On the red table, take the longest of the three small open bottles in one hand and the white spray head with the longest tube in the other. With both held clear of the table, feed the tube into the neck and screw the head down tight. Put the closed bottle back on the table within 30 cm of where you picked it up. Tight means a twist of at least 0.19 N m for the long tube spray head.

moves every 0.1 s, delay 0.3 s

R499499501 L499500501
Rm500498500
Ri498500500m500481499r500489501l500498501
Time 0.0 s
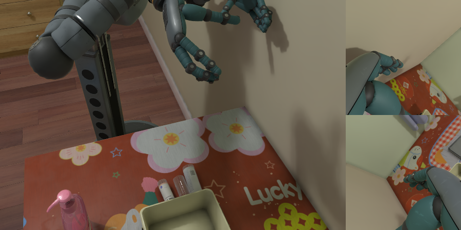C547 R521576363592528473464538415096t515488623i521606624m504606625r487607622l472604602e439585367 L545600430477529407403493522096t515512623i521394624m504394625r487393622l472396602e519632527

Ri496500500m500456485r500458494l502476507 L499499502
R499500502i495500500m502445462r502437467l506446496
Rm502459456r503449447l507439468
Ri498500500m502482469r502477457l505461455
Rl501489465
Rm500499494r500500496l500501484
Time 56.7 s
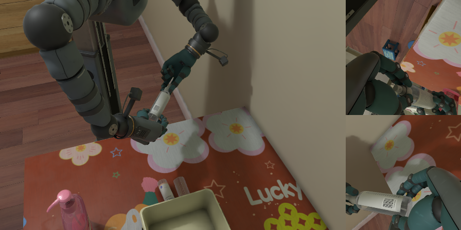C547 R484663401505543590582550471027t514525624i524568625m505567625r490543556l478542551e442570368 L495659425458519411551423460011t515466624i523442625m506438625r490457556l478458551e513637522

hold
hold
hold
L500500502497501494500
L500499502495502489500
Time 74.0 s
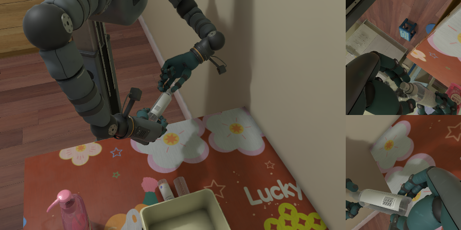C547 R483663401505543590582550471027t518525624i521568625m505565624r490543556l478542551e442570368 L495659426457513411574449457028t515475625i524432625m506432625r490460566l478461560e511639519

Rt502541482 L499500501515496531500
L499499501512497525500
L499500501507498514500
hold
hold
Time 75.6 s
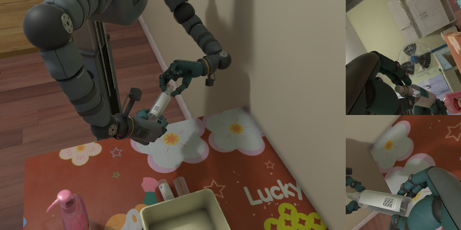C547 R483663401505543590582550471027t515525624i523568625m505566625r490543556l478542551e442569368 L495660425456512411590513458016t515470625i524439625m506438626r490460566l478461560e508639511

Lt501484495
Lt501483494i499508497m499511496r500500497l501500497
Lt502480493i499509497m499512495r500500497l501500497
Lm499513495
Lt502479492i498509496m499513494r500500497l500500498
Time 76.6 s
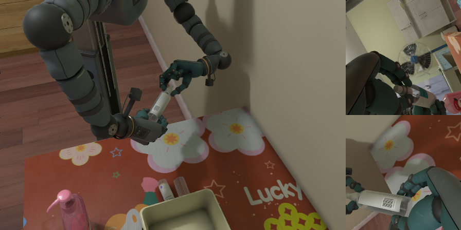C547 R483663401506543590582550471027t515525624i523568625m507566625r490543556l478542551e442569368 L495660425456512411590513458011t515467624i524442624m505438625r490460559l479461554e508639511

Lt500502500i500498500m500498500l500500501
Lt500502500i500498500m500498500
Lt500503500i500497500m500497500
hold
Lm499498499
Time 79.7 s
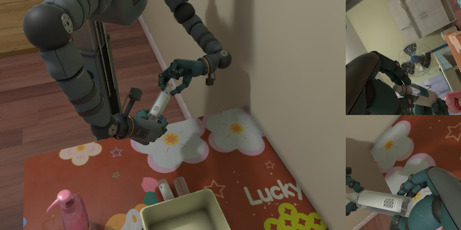C547 R483663401505543590582550471027t514525624i523568625m505566625r490543556l478542551e442570368 L495659425456512411590513458016t515467624i523437625m506434625r491460559l478461553e508639511

Lm500503500
L499499501t500503501m500502501r500500502l501500502
L498496501504498498500t500503501i500499501l501501502
L497493500508497496500t500503502m500499501l501501503
L497495501t500502501r500500502l500500502
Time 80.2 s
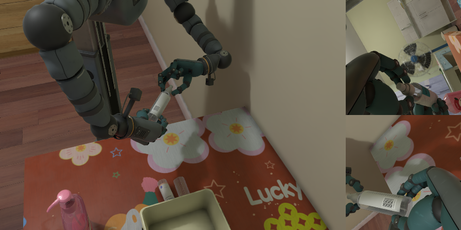C547 R483663401505543590582550471027t515525624i523568625m505566624r490543556l478542551e442570368 L495659425456512411590513458021t515470623i523434625m506433624r491460559l478461554e508639511

Li500499500l500500502
L500500501500500500500t500501500r500500502l500500502
Lr500500502
L499499501l500500502
Lr499500502
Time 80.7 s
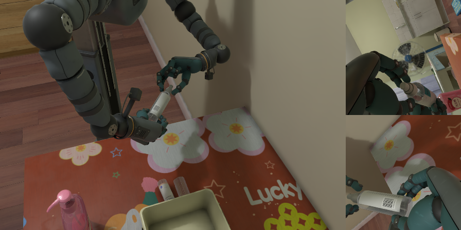C547 R483663401505543590582550471027t515525624i523568625m505566624r490543556l478542551e442570368 L495658425459521411591512461026t515474624i523433625m506432625r491460563l479461557e509639514

Lt500498500m500501500
Lt501490498i500504499m500505498l500499499
Lt500498500i500502500m500502500r500500501l500499500
Lt500495498i500503499m500503499
Lt501486496i499507498m500506498r500499498l501500498
Lt502477492i499511497m500511496r500500497l501500497
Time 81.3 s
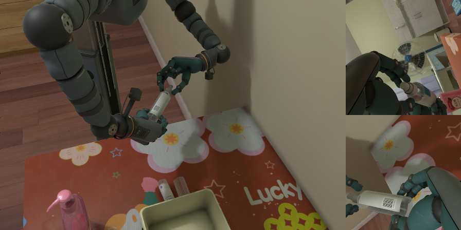C547 R483663401505543590582550471027t515525624i523568625m505566624r490543556l478542551e442569368 L495658425459521411591512461023t515471624i523433625m506434625r490460565l478461559e509639514

Rt504540482 Lt502480493r500500497
Lt503479491i498515495m500507497r500500497l501500498
Li498517494r500500497l501499498
Lt504479491i497520493m500505498l500500498
Lt504483493i497519494m500502500r500500497l500500498
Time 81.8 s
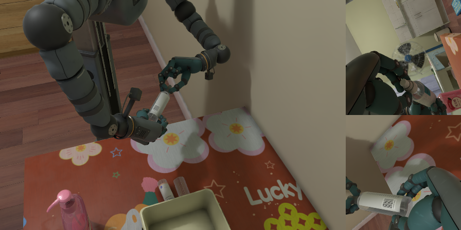C547 R483663401505543590582550471027t514525624i523568625m505566624r490543556l478542551e442570368 L495658425459521411591512461007t515462622i524434625m506445621r490460563l479461557e509639514

Lt503491497i498515496m500498502l500500498
Lt503495499i499513497m500496503r500499497l500499498
Lt501497499i499507498m500498501r500500499l500500499
Lt500498499i499499500m500502498r500500502l500500501
Lt499498499i499498500m500502498r500500502
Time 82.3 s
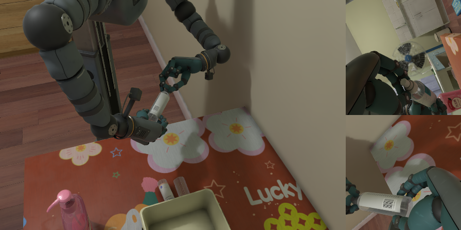C547 R483663401505543590582550471027t513525623i523568625m505566625r490543556l478542551e442570368 L494658425459521411591513461003t514461622i523435625m506449620r490460559l479460553e509639514

Lt500499499i500498500m500500499
Rt507540482 Lt500500499i500498499m500498500
Lt500501499i500498499m500497500
Lt500508501i500496500m500491503r500500502l501501502
Lt501511502i500497500m500489504r500501503l501502503
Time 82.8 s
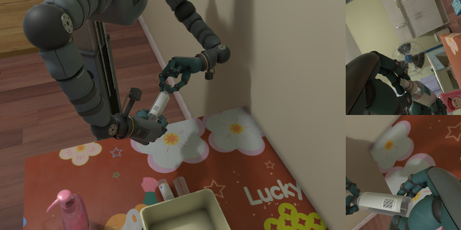C547 R483663401505543590582550471027t513525623i523568625m505566625r490543556l478542551e442569368 L495658425459521411591512461008t514463622i523433626m506448620r490460560l478460554e509639514

Li500500501m500490504
Lt501504501i500502500m500494502r500500502l500500502
Li500503500m500496501r500500502l500500502
Lr500500502
L500502502499500501500r500500502l500500502
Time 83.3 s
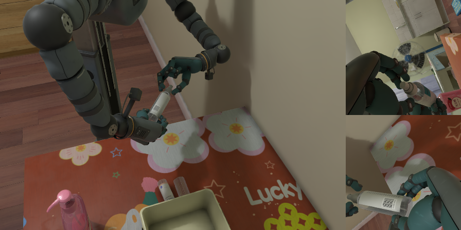C547 R483663401505543590582550471027t515525624i523568625m505566624r490543556l478542551e442569368 L495658425459521411591512461026t515474624i523430626m506435624r490461563l479462557e509639514

L500506503496500502500
L500506502495501502500
L499503501497500501500
L499500501
hold
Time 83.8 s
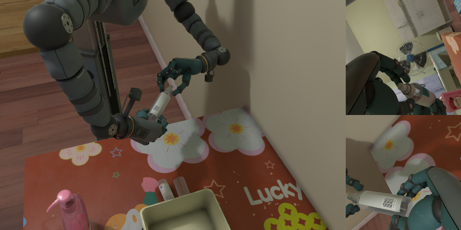C547 R483663401505543590582550471027t515525624i523568625m505566624r490543556l478542551e442569368 L495659425459517410591513461026t515474624i523432625m506432625r490460565l479461559e508640514

hold
Li500501500m500501500
Lt501492498i500504499m500503499r500499500
Lt500499500i500502500m500501500
Lt500495500i500502500m500502500
Lt501485496i499508498m500507498r500500498l500499498
Lt500502500i500499500m500499500r500500501l500499500
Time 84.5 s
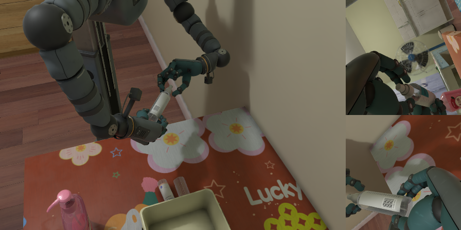C547 R483663401505543590582550471027t515525624i523568625m505566624r490543556l478542551e442570368 L495660425459515410591513461024t515472624i523433625m506434625r490460566l479461559e508640513

Lt501494498i500504499m500503499r500500499l500500499
Lt501490497i499507498m500504499r500500497l501500498
Lt502479493i499511497m500510497r500500497
Lt503471487i498515494m499513494r500500497l501499497
Li498516494r500500497
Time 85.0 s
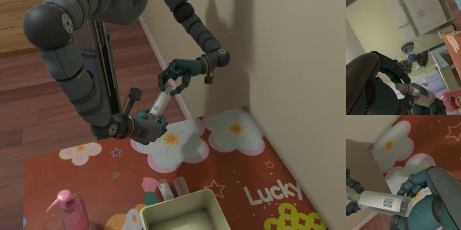C547 R483663401505543590582550471027t515525624i523568625m505566624r490543556l478542551e442570368 L495660425459515410591513461017t515468623i523436625m506436624r490460565l478461559e508640513

Lt503471487i497518494m499514494l500500498
Lm500514494r500500497l500500498
Ll500500498
Lt503471486r500499497l500499498
L499499501497501495500
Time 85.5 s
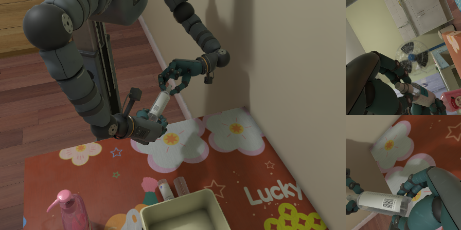C547 R483663401505543590582550471027t514525624i523568625m505566625r490543556l478542551e442570368 L495660425459515410591513460012t516465623i524437625m505439624r490460560l479460555e508640513

L499499501493503485500t503470485i497518493r499499498l500499498
L499499501491503479500
L500499501490503478500
L500500502490503479500i497520492r500498499l500499500e502499505
L499500502491503480500
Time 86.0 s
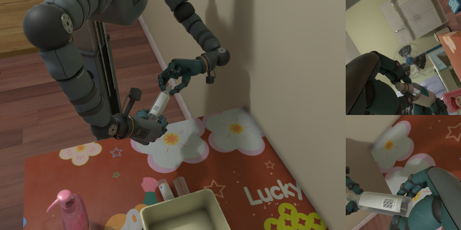C547 R483663401505543590582550471027t514525624i523568625m505566625r490543556l478542551e442570368 L495659425458515410591502458011t516465623i524437625m505440624r490459557l479459552e509640514

L499500501491503480500t499471486m501510495
L500499501492503481500
L500499501492502482500t495472486
L500500501492502483500
L500500501493502484500t491472486i496522491m500507496
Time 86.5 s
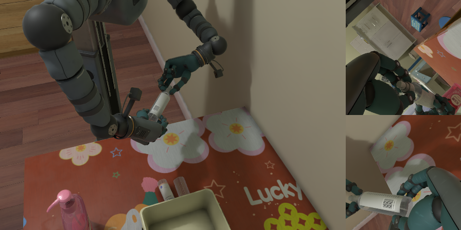C547 R484663401506544590582550471027t514525624i523568625m505566624r490543556l478542551e442570368 L494659425459515410581460456009t521464622i525436625m505443623r490457556l478458551e510639518

L500500502493502484500
L499499502494502488500t489472486m500505497
L500499501497501494500
Lt487473486i497523491m500504498
hold
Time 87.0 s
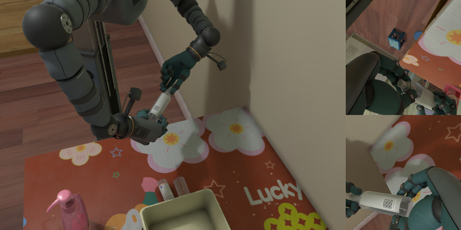C547 R484663401506544590582549470027t514524624i523568625m505566624r490543556l478542551e441570368 L494659425459515410562432461008t525463622i523435625m506445622r490457556l478458551e512638522

Lt485473486i498523491
Lt493486495i500512497m500502499
Lt501500500i501500500m501500500
Lt500501500i500499500m500499500
Lt499501500i500498500m500498500
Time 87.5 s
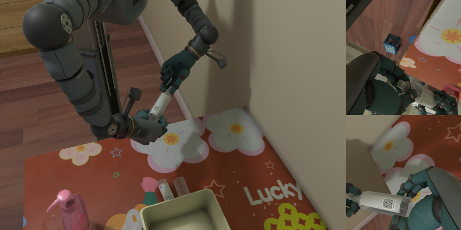C547 R484663401506544590582549470027t514525624i523568625m505566624r490543556l478542551e441570368 L494659425459515410558428462008t525463622i522435625m505445622r490457556l478458551e512638522

Lt497502500i500498500m500497500
Lt498503500i500498500m500497500
Lt494508501i500496499m501491501r500502504l501502502
Lt493508501i501497499m501488502l500501503
Lt492506502i501498500m501488503r500502507l501502505
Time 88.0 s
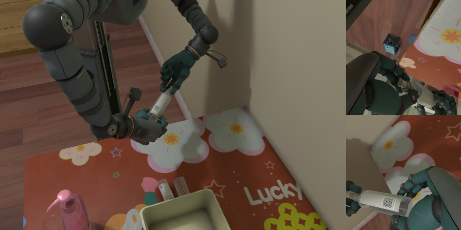C547 R483663401506544590582550471027t516524624i523568625m505565624r490543556l478542551e442570368 L495659425459515410558428462012t526465622i522431626m505443622r490457556l478458551e512638522

R500499501 Li501501500m500495502l500501504
Rt503541482m500483493 Lt497501501i500503500m500500501
Lt498501500i500504500r500500502l500500502
Lr500500502
Lr500500502l500500502
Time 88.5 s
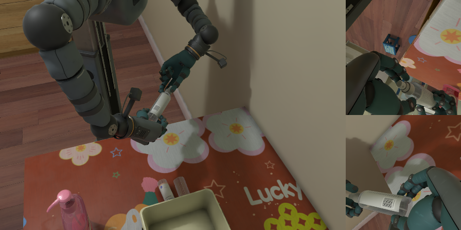C547 R483663401505543590582550471027t516524624i523568625m505565624r490543556l478542551e442570368 L495659425459515410558428462030t517474624i524428625m506430625r490459562l479460556e512638522

Lr500500502
R499500500 L501499505t500503500i500497500m500497500
R498500498 L503498510l501501501
R497500496 L506498517t500505500i500494500m500495500
R496500494 L508497523t500507500i500493500m500494500
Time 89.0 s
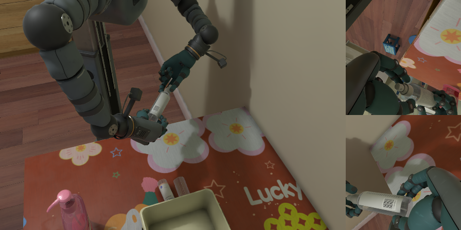C547 R484663401505543590582550471027t513525624i523568625m505566625r490543556l478542551e442570368 L494659425459515410558428462028t515475624i523432625m506431625r490459565l478460559e512638522

R496501489499501498500 L509496525t500505500i500495500m500496500
R496503480496503494500 L509496523t500508500i500492500m500492500
R496507473494505489500 L508497519t500503500i500497500m500497500
R496513468490508485500 L505497516t500507500i500493500m500493500
R493520468487511484500 L503498511
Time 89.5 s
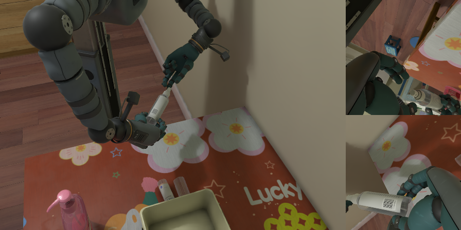C547 R482664397506544590582549470027t513525624i523568625m505566625r490543556l478542551e441570368 L498658434459515410558428462043t515482624i524424625m506424625r490460566l479461560e513637531

R488526473486512485500
R485531480486511488500t507540482m500482491
R485533487487509492500
R486532493490507495500
R489529497493505497500
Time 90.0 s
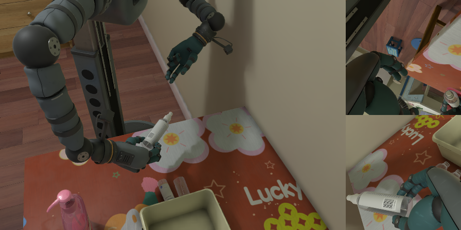C547 R480673380533555577584520450027t513525624i523568625m505566625r490543556l478542551e433582368 L501657441459515410558428462059t515490624i524416625m506416625r490460566l479461560e513635537

R493525499495503498500
R496522500496502499500
R498517501
R498512501
R499507501
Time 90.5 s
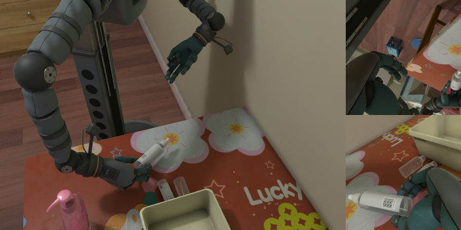C547 R474690375547563562579502439027t515524624i523568625m505565624r490543556l478542551e426599372 L501657441459515410558428462059t515490624i524416625m506416625r490460566l479461560e513635537

R499503501
hold
Rt504540482m501483493
hold
Rt502522494i499488497m500491497
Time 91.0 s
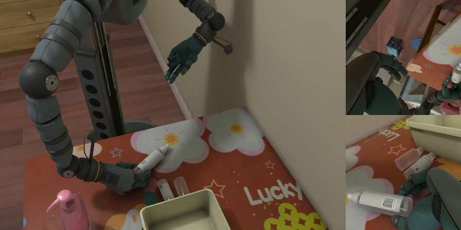C547 R474697375547564560578501438027t515524624i523568625m505565624r490543556l478542551e424606374 L501657441459515410558428462059t515490624i524416625m506416625r490460566l479461560e513635537

Rt501500500i499500500m499499500
Rt501499500i500501500m499500499
Rt501499500i500502500m499501500
Rt500499500i500502500m499502500
Ri500503500m500503500
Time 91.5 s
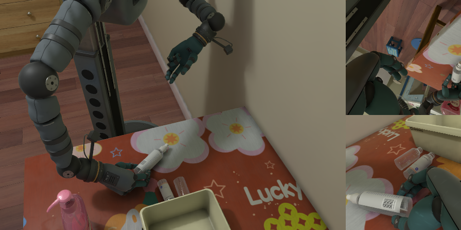C547 R473697375547564560578501438029t514523624i523568625m505566625r490543556l478542551e424606374 L501657441459515410558428462059t515490624i524416625m506416625r490460566l479461560e513635536

Rt500492499i500508500m500510500r500500503l500499503
Rt500493500i501508500m501513500r500499504
Rt500496500i501504500m502513500r500498507l501498506
Rm502509500l500499504
R500494501t500496500i500505500m501506500r500500504l500500503
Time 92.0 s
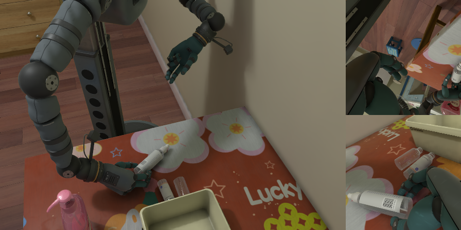C547 R473697375547564560578501438037t515519624i523573625m505570624r490543556l478541551e424606374 L501657441459515410558428462059t515490624i524416625m506416625r490460566l479461560e513635536

R500485501m500502501r500500502l500500502
R499474501t500494500i500506500m500501501r500500502
R500466501t500493500i500507500m500504500
R501463502t500495500i500505500m500503500r500500502l501500501
R501464504t500496500i500505500m500504500
